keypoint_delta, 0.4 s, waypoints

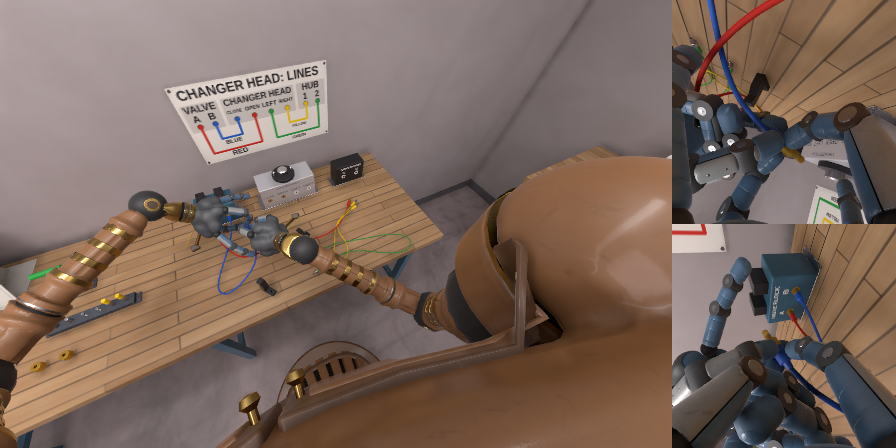R -309 651 450, -79 35 51, -20 63 -75, 0, tips 0 27 137, 16 0 181, 0 -22 94, -13 0 180. L -314 655 470, 64 71 30, -73 68 -3, 7, tips 0 13 160, 115 0 177, -1 -14 161, -115 0 177. Base. Camera 808, 0 81 58, 100 0 0

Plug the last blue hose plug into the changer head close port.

R499500500t500508484i490499495m500500509r509501495 L500499502506497496495507496t500492493i500500500m500514489r499500500 B501500500
